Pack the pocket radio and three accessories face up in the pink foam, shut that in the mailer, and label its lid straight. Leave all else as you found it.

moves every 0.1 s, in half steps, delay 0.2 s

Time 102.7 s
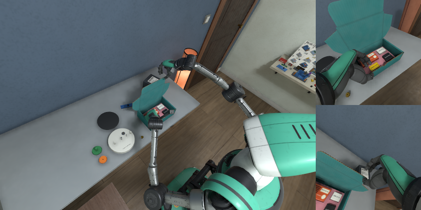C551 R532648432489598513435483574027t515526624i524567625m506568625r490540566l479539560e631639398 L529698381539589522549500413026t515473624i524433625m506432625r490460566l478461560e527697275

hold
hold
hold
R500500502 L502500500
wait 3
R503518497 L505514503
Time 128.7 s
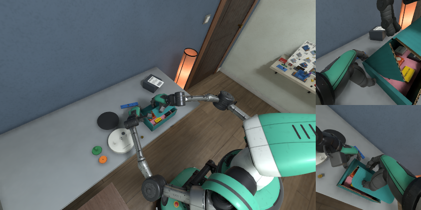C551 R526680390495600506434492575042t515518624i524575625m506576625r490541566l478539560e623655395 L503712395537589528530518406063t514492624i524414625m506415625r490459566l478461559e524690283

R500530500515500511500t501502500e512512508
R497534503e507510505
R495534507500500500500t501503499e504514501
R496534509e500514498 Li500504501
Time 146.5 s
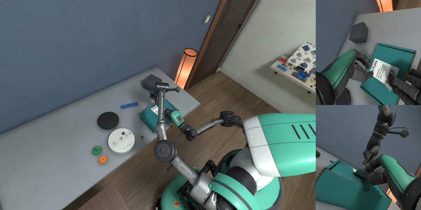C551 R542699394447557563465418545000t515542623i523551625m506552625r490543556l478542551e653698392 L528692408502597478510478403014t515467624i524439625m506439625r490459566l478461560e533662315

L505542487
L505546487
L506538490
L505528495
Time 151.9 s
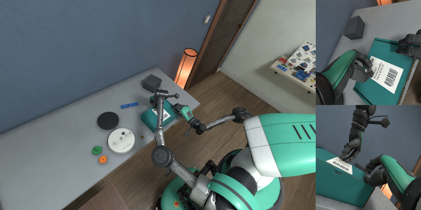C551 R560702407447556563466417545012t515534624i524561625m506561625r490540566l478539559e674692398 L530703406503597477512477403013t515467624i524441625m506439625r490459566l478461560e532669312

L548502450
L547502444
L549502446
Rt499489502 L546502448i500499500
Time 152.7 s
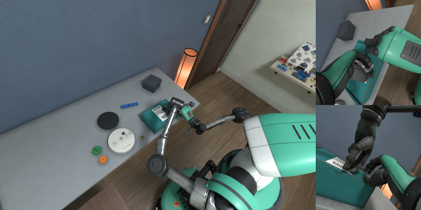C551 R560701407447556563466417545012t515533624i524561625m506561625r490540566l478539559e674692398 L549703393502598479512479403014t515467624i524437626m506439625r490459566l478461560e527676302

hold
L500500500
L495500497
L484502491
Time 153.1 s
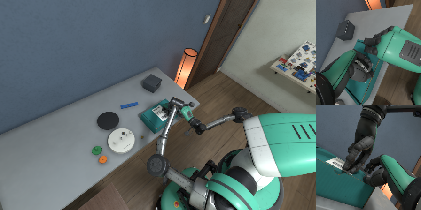C551 R560701407447556563466417545013t515533624i524561625m506561625r490540566l478539559e674692398 L550703392502598478512478403014t515467624i523438626m506439625r490459566l478461560e527676302

Rt499488502 L474504485
L468504477
L467504471i501500500
L466502469
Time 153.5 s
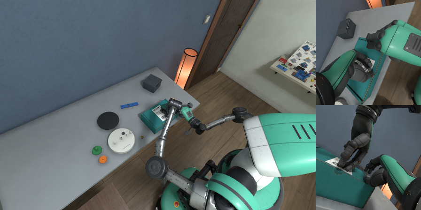C551 R560701407447556563466417545013t515533624i524561625m506561625r490540566l478539559e674692398 L546703390502598478512478403014t515467624i523439625m506439625r490459566l478461560e525677300

L472502478
Rt498487502 Li500499500
L498502498
hold
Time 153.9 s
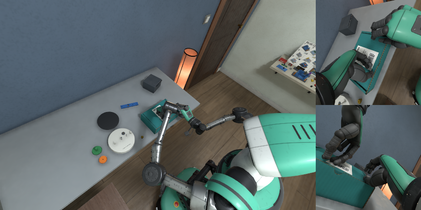C551 R560701407447556563466417545013t515533624i524561625m506561625r490540566l478539559e674692398 L540703384502598478512478403013t515467624i524440625m506439625r490459566l478461560e522677294

Li500498500
Rt499481501i500506500m500506500 L493488495t500506500i500492500m500494500
Rt499473500i500512500m500512500 L485464487t500512500i501485500m500488500
R500494502t499465498i500516500m500516500 L469444474t500516500i500483500m500484500e481472482
R504472501t499462498i500513501m500513501 L449436458t500513500m500487500
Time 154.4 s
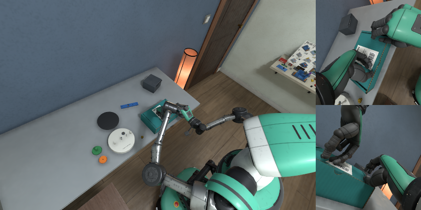C551 R560701407447556563466417545014t515532624i524562625m506562625r490540566l478539559e674692398 L539703384502597478512478403016t515468624i524437625m506438625r490459566l478461560e522677293

R521454510500498498500t499465497 L436436445m500493500
R542442523i500503500m500503500 L433436439i500499500
R559436536t500490498e567444513 L438438442
R566434538t500512502e574436508 L443442449
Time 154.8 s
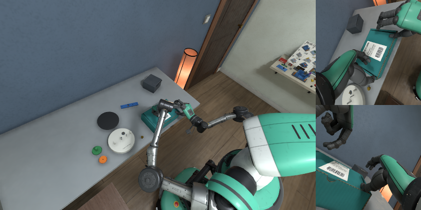C551 R562695408447557563465418545061t515503623i524579626m506579626r490540566l478539559e676689399 L529690375502598478512478403049t515484624i524420625m507421625r490459566l478461560e517671287

R564436537t500520503e576436501 L456456461
R557442534t500519502 L472474476
R545456527 L485488489
R526474517
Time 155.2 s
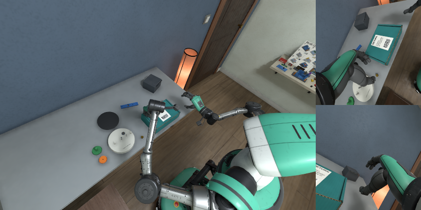C551 R575681416446556563465417544061t515503624i524579625m506579625r490540566l478539559e692677401 L517678364502598478512478403050t515485624i524421625m507421625r490459566l478461560e514666279

R512488508
L500500500
R502498500
hold
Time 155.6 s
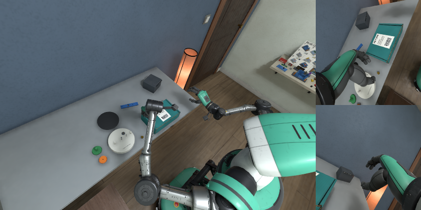C551 R582675420446556563465417544051t515514624i524579625m506579625r490540566l478539559e700670399 L515676363503598478512478403050t515485624i524421625m507421625r490459566l478461560e513666278

hold
hold
hold
hold
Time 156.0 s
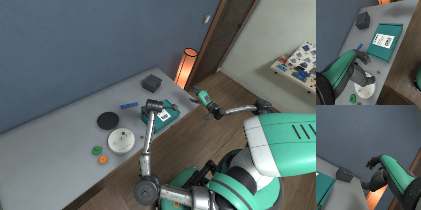C551 R582675420446556563465417544051t515514624i524579625m506579625r490540566l478539559e700669399 L515676363503597478512478403050t515485624i524421625m507421625r490459566l478461560e513666278

hold
hold
hold
hold
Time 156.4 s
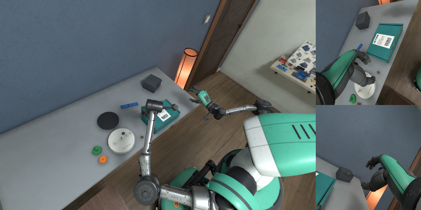C551 R582675420446556563465417544051t515514624i524579625m506579625r490540566l478539559e700669399 L515676363503597478512478403050t515485624i524421625m507421625r490459566l478461560e513666278

done
